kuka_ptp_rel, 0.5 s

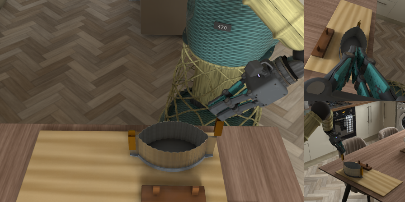R joints 133 -4 57 98 110 96 149, 658 97 183, 28 -66 -70, -92 -38 -1, 3. Torso joints 457. Camera 1210 147 710, -67 -27 -69, -39 92 2

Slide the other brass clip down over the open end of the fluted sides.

PTP_REL {A1 -1.21, A2 -0.62, A3 -0.93, A4 0.35, A5 -0.54, A6 -1.11, A7 1.05}
GRIP(0.0)
